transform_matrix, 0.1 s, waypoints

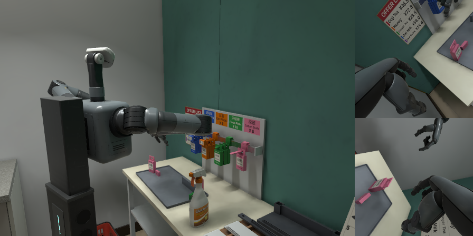R 534 78 234, 49 -5 -87, 24 97 8, 43, tips 17 6 124, 27 86 125, 6 44 75, -13 40 67. L 502 419 243, 5 8 -100, -87 50 0, 43, tips 16 -6 124, 27 -87 125, 6 -44 75, -13 -40 66. Base. Camera -526 -975 667, 74 65 -18, 66 -75 -2
right matrix: -0.839 0.245 0.486 0.534 0.253 0.966 -0.051 0.078 -0.482 0.080 -0.872 0.234; gripper: 0.043; thumb: 0.017 0.006 0.124; index: 0.027 0.086 0.125; middle: 0.006 0.044 0.075; ring: -0.013 0.040 0.067
left matrix: -0.500 -0.865 0.046 0.502 -0.862 0.502 0.078 0.419 -0.091 -0.001 -0.996 0.243; gripper: 0.043; thumb: 0.016 -0.006 0.124; index: 0.027 -0.087 0.125; middle: 0.006 -0.044 0.075; ring: -0.013 -0.040 0.066
base: 0.000 0.000 0.000

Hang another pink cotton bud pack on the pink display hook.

right matrix: -0.825 0.226 0.518 0.529 0.237 0.970 -0.046 0.109 -0.513 0.084 -0.854 0.232; index: 0.027 0.087 0.125; middle: 0.006 0.044 0.073; ring: -0.013 0.040 0.066
left matrix: -0.511 -0.858 0.050 0.501 -0.855 0.513 0.079 0.419 -0.093 -0.003 -0.996 0.242; gripper: 0.045; thumb: 0.017 -0.005 0.124; middle: 0.006 -0.044 0.074
base: 0.000 0.000 -0.001
